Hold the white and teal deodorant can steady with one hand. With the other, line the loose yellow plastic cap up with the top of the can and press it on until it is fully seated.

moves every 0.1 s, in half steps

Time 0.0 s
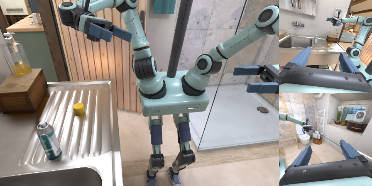C534 R491543386582516444449474418094e488529478 L584569372401508506506500600094e637539439

hold
R493508501500502500500 L487506503502500499500
R480518503497508500500 L464514506502500496500
R461534506496514501500 L433526512504498492500
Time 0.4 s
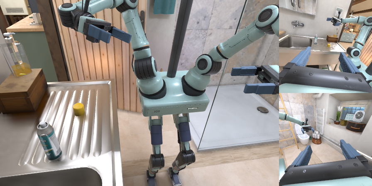C534 R491544386581516443448473419094e488529478 L583570372401509506506500600094e637538439

R444548507494520499500 L404538518504498489500
R431560507494522499500 L385546523506496485500
R424566504496524498500 L373550524506496485500
R424568502496524498500 L370550527506494482500
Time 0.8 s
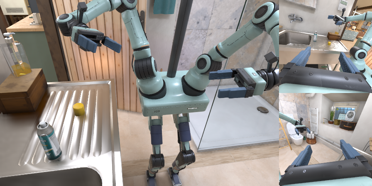C534 R481552387574513434439471426094e488529478 L566576375401515505504496600094e633536440

R423568500498526497500 L370550530505494483500
R425568499499526496500 L371550531505494483500
R423568497501526494500 L371550531505494483500
R424568494501524494500 L371550531505494481500
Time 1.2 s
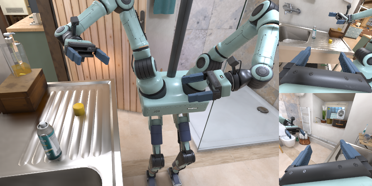C534 R467565386563510423428473437094e485529475 L543585380403525502500493600094e630535438

R424570492502524493497 L371548531503492482500
R424570489505522493500 L373546533502492480500
R424570489507522492490 L371546534503492482500
R425570486507522492500 L372546536502490480500
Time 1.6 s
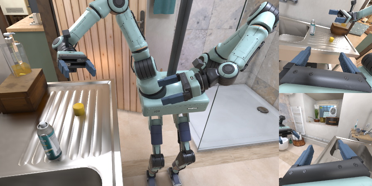C534 R455576385554510416419477446082e479530466 L522593386406535499496491600094e625536433

R425570483508522491500 L373546533501490482484
R427568482509522493500 L372546536501490482500
R427568482512522493500 L374546534501490482494
R425570480514522492500 L372544536501488482500
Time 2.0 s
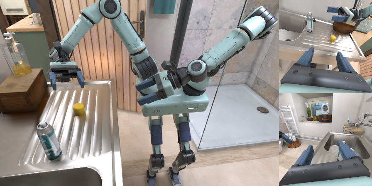C534 R445585382545511412413483453082e472533458 L504599390410543495490491599075e615538424

R424574479515520490500 L371544534499488483500
R426576477517520489500 L371544534499486483500
R427576476517520489500 L371544531499486483500
R432572475518518491500 L373544533499486483500e376536466
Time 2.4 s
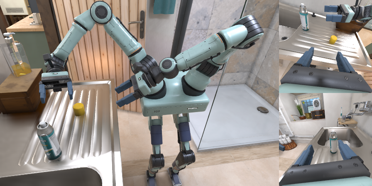C534 R431598378535517408407493463082e462541463 L481608396416553488482493598075e600544414

R438564477517516492500 L371544531499486483500e364532486
R447554481515514493500 L371546531498486484500
R458544485512512496500 L372548528498486484500
R471530490507508497500 L379546528498486484500
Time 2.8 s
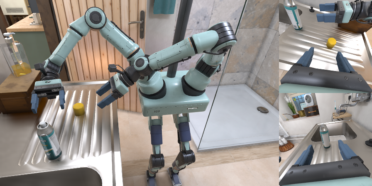C534 R424606375530522407405498469082e455547463 L463614401422560482475496597075e579550413

R485516494506504498500 L389542525497486487500
L405536519498488488500
L424528514498490491500
R500500500500500500500 L448518508
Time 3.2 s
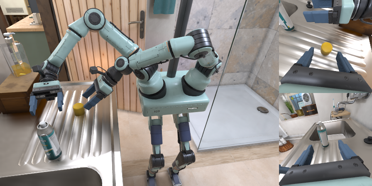C534 R422609375529524407404500471082e454548463 L446621405428565476468499595075e560557416

L471510505
L488504502499498498500
hold
hold
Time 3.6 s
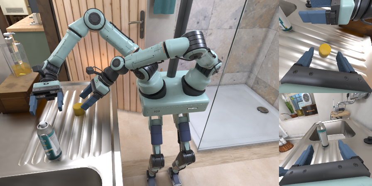C534 R422609375529524407404500471082e454549463 L444622405429566475467500594075e556559418

hold
L485514491
L470528485
L455544479
L448550480
